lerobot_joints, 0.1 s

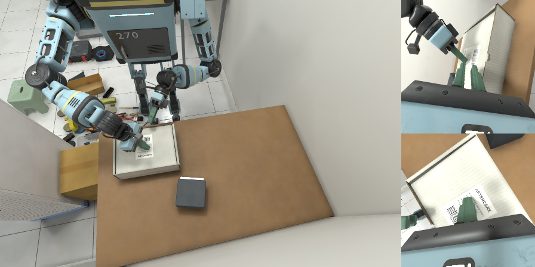R joints 91 20 -82 75 84 -61 -21, 585 -20 104, 16 44 -89, 95 -31 1, 0. L joints 34 20 -49 124 -8 -56 -44, 474 9 137, 83 -44 -34, -38 0 -92, 14. Torso joints 474. Base. Camera 918 138 901, -42 10 -90, 15 99 4
{"right_j1.pos": 91.2, "right_j2.pos": 20.4, "right_j3.pos": -82.3, "right_j4.pos": 74.8, "right_j5.pos": 83.6, "right_j6.pos": -61.4, "right_j7.pos": -20.7, "right_grip.pos": 0, "left_j1.pos": 34.1, "left_j2.pos": 19.7, "left_j3.pos": -48.7, "left_j4.pos": 123.5, "left_j5.pos": -8.5, "left_j6.pos": -56.3, "left_j7.pos": -44.5, "left_grip.pos": 13, "t1.pos": 473.6, "forward.pos": 0.0, "left.pos": 0.0, "turn_left.pos": 0.0}

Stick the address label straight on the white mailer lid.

{"right_j1.pos": 91.2, "right_j2.pos": 21.7, "right_j3.pos": -82.5, "right_j4.pos": 78.1, "right_j5.pos": 83.0, "right_j6.pos": -62.0, "right_j7.pos": -18.5, "right_grip.pos": 0, "left_j1.pos": 33.2, "left_j2.pos": 20.4, "left_j3.pos": -48.8, "left_j4.pos": 127.9, "left_j5.pos": -8.7, "left_j6.pos": -59.5, "left_j7.pos": -44.8, "left_grip.pos": 13, "t1.pos": 473.2, "forward.pos": 0.2, "left.pos": -0.1, "turn_left.pos": 0.0}
